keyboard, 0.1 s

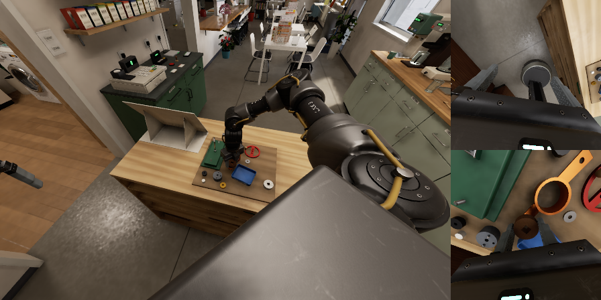R 34 661 474, 0 100 0, 86 0 51, 46. L -542 355 154, 0 100 0, 82 0 57, 110. Head -35 49. Camera 715, 0 76 65, 100 0 0

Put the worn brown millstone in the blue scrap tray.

R> d3 r19 s3 e4 x10
